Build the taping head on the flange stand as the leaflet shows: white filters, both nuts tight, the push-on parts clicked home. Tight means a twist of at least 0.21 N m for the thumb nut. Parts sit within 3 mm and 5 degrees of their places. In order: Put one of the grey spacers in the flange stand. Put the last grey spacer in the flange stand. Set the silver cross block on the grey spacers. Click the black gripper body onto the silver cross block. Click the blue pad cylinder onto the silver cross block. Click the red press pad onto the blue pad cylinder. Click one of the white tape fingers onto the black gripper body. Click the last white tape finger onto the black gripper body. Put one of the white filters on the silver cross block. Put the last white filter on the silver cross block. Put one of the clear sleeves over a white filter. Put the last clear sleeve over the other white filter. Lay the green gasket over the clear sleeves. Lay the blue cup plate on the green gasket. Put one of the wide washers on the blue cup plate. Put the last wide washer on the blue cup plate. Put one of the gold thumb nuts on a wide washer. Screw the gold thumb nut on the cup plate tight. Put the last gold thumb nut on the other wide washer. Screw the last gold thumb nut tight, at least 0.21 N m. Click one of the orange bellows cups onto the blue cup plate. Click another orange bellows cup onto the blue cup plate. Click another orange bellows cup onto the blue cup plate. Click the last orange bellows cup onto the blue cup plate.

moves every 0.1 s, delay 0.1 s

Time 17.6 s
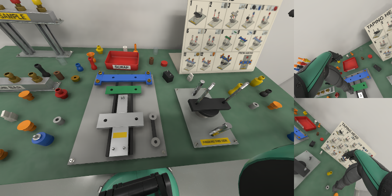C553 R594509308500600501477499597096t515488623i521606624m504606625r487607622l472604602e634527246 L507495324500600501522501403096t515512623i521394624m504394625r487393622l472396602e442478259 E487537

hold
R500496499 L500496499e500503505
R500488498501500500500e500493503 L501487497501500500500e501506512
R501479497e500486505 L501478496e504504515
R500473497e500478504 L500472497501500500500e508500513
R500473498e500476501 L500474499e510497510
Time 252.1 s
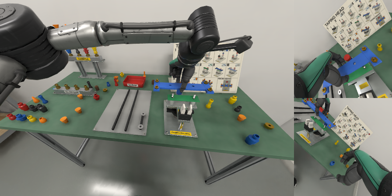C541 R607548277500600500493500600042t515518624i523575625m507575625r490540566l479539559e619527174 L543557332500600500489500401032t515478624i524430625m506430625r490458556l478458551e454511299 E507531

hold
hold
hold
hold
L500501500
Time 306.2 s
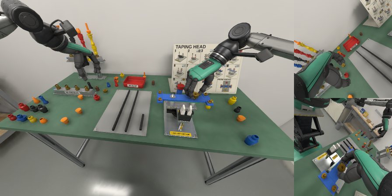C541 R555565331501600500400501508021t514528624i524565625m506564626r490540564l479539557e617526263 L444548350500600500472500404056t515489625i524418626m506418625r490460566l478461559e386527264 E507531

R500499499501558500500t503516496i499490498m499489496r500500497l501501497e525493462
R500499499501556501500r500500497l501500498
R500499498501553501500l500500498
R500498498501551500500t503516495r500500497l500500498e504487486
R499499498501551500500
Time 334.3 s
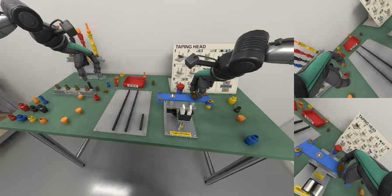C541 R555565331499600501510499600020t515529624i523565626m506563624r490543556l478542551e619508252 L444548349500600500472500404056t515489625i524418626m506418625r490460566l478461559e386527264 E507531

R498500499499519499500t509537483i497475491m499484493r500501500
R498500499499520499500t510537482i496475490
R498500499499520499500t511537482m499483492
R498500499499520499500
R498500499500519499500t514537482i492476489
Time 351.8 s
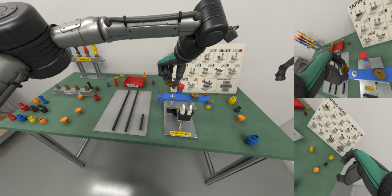C541 R633548327500600500495500600040t515519624i523574626m507575625r490541566l479539560e632526224 L532555333500600500539500408021t516472624i524434626m506436625r489458556l478458551e456510299 E507531

Lt500492498i499507498m500502499r500499500
Lt500494498i499506498m500501499
hold
hold
Lt501493499
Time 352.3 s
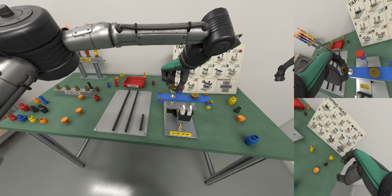C541 R633548327500600499495501600040t515519624i523574626m507575625r490541566l479539560e633526224 L532557333500600500540500408022t515472624i524435625m506436624r490457556l478458551e457511299 E507531

L500500500
L500503500
L500505500
L500506500
L500505501
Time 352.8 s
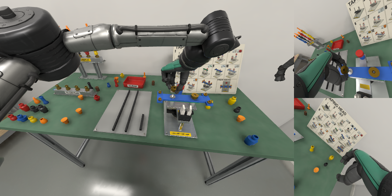C541 R633548327500600499495501600040t515519624i523574626m507575625r490541566l479539560e633526224 L533558333500600500539500408022t515472624i524435625m506436624r490457556l478458551e457512299 E507531

L500505501
L500506500500499500500
L500506500
L500505500500500500500
L499505500
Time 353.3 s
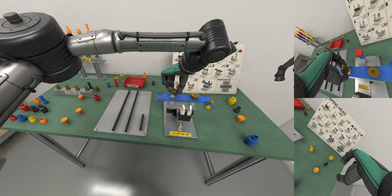C541 R633548327500600499495501600040t515519624i523574626m507575625r490541566l479539560e633526224 L533562333500600500540500408022t515472624i524435625m506436624r490457556l478458551e457513300 E507531

L499506499
L500506499
L500505499
L500505500
L500505500
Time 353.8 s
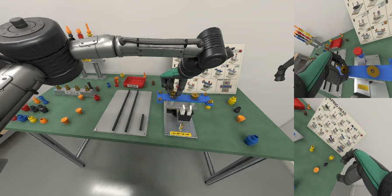C541 R633548327500600499495501600040t515519624i523574626m507575625r490541566l479539560e633526224 L532564333500600500540500408022t515472624i524434625m506436624r490457556l478458551e457515300 E507531

L500499500t502492498
Lt502491498i499506499
hold
Lm500502500
hold
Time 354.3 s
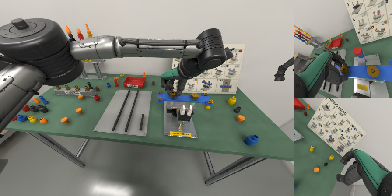C541 R633548327500600499495501600040t515519624i523574626m507575625r490541566l479539560e633526224 L532564333500600500540500408022t515472624i524434626m506436625r490457556l478458551e457515300 E507531

hold
L500500500500522500500
L500500499499545500500t503487497i499509498m500504499
L500500499499555499500t503489497i499508498m500503499e452508501
L500501499499555499500t503488496i499509497m500504498
L501501499499555499500t502486496i498510497m500505498e458515497
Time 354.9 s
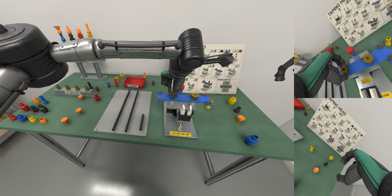C541 R633548327500600499495501600040t515519624i523574626m507575625r490541566l479539560e633526224 L533564333499600499480499402021t515471624i524434626m506436625r490457556l478458551e440518300 E507531

L501501498499555499500t502485495i498511496
L501500498499555499500
L500501498499554499500t503485496i499511497
L500501498499553499500
L500500498499553499500
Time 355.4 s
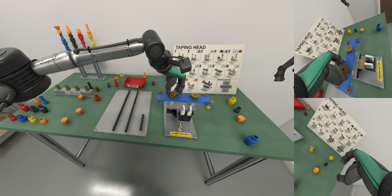C541 R633548327500600499495501600040t515519624i523574626m507575625r490541566l479539560e633526224 L533564334499600500404499471021t515471624i523434625m506436624r490457556l478458551e431529300 E507531

L500500498499554499500
L500501498499555500500
L500500498499556500500e548504506
L500500498499556500500
L500500498499556500500
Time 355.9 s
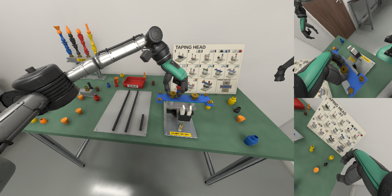C541 R633548327500600499495501600040t515519624i523574626m507575625r490541566l479539560e633526224 L533564334501600500417500555021t515471624i523435625m506436624r490457556l478458551e451535304 E507531

L500500497499553501500t502487496i499509497e568484491
L499500498500520501500t501494499i500504499m500502500
L499500498501477502500t500499500i500499500m500499500e468498504
L497500499500450502500t499500500i500497501m500497501
L497500499500443501500t501500500m500497500e434500501
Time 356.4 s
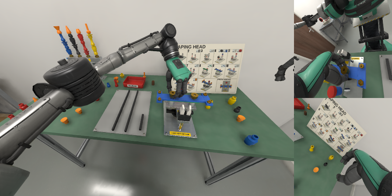C541 R633548327500600500495500600040t515519624i523574626m507575625r490541566l479539560e633526224 L533564333499600500427499569024t513474624i523434625m506435625r490457556l478458551e453532303 E507531

L499500499500442500500t502501500i500497500m500497500
L500499499501442500500t501503499i500496499m500497499
L500500499501445500500e461479490
L500499499501448500500t500502500r500501501l500500501
L499499500501450500500r500500503l500500502
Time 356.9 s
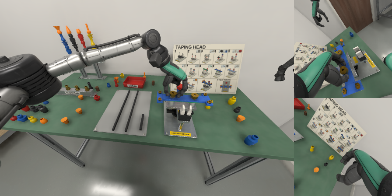C541 R633548327500600499495501600040t515519624i523574626m507575625r490541566l479539560e633526224 L533565333499600499403499476031t515477624i524430625m506431624r490457556l478458551e431524300 E507531

L500499500501450499500m500499501r500502506l501502505e498468492
L500499500501449500500r500501504l500501503
L500499500501447501500r500500503
L500500500501445501500r500500502l500500502e534474498
L501499501501443501500
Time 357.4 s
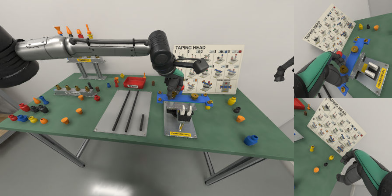C541 R633549328500600499495501600040t515519624i523574626m507575625r490541566l479539560e633526224 L533565333500600498461499408032t515477624i524429625m506430625r490458562l478459556e438510298 E507531

L500498501501443502500t500496500i500502500m500504500r500501504l501502504
L500498500501443502500t500495500i500508500m500505500r500501503l501501503e554491497
L500499500501443502500i500503500
L500499500501443502500t500496500i500503500m500505500
L500499499500456502500t501499500i499500500m500501500
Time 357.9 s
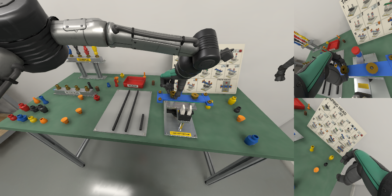C541 R633548327500600499495501600040t515519624i523574626m507575625r490541566l479539560e633526224 L533564333501600499550499414025t514473624i524433625m506434625r490460566l479461560e463507296 E507531

L500500499500497501500t502493498i500503499m500503498r500500499l500500499
L499500499500536501500t503486496i499506498m500505497r500500497l501500497
L498499499500554500500t502486496i499507498m500507497
L499499500499556499500t501485496i499508499r500500497
L500499500499557499500t499486496i499508498r500500497l501500498
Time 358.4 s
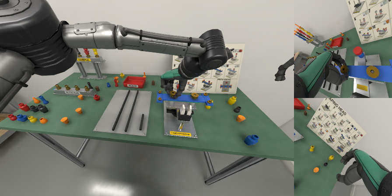C541 R633548327500600500495500600040t515519624i523574626m507575625r490541566l479539560e633526224 L533565333500600500524500403021t516471624i523433625m506435625r490460563l479461557e451508298 E507531

L500499500500557499500i499509498m500507498l500500498
L500500499500557499500r500500497l500500498e456518499
L500500499499556499500t500485496r500499497l500500498
L500500499499553499500
L501500499499551499500t501486496r500499497l500499498
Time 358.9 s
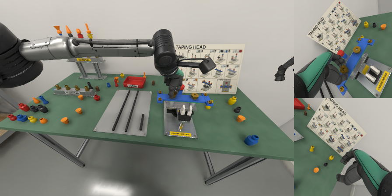C541 R633548327500600500495501600040t515519624i523574626m507575625r490541566l479539560e633526224 L532565333499600500430499429021t515471624i523434625m506435625r490459559l479461554e431519299 E507531

L501500499499551499500
L500500499499551499500e510523507
L500500499499553499500r500499499l500499499
L501500499499556499500e536517509
L501500498499557499500
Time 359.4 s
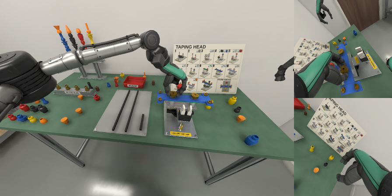C541 R633548327500600499495501600040t515519624i523574626m507575625r490541566l479539560e633526224 L533565333500600500403500524021t514471624i523434625m506436625r490458557l478459552e438531302 E507531

L500499498500557499500r499499499l500499499
L500500499500556500500
L500500499500555501500e572490492
L500499498500541501500
L500499498500520501500
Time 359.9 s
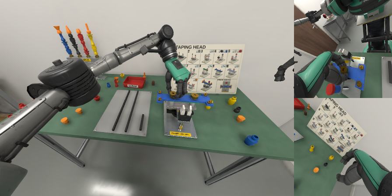C541 R633548327500600499495501600040t515519624i523574626m507575625r490541566l479539560e633526224 L533565333501600500458501591021t514472624i523435625m506436625r489457556l478458551e469530301 E507531

hold
Lt501483495i499506498m500504498
Lt501484495
L499499499501486501500t501492498i500503499m500502499e478499506
L499499500501464501500t501500500i501500500m500501500
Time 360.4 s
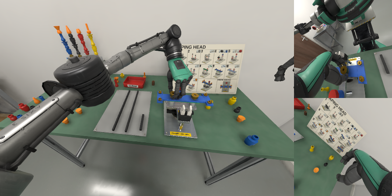C541 R633549327500600499495501600040t515519624i523574626m507575625r490541566l479539560e633526224 L533565333500600499460501592021t514473624i523436625m506437625r489457556l478458551e468530301 E507531

L498499501501448501500t500501500i500499500m500499500
L498499500501443501500t500501500i499498500m500498500e433500503
L498500500501442501500t501502500i499497500m500498500
L499500500501442500500t501503500i500496500m500498500e447484492
L499500500501444499500m500498499
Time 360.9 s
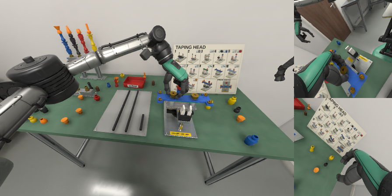C541 R633548327500600500495501600040t515519624i523574626m507575625r490541566l479539560e633526224 L533565334498600500402498518028t515476624i523432625m506433625r489457556l478458551e437528302 E507531

L499499499501447499500i500499500
L499499499501449499500i500499500m500497500r500501502l500500502e484465488
L500499499501450500500r500502506l501502505
L500499500501450500500l500501503
L500499500501447501500
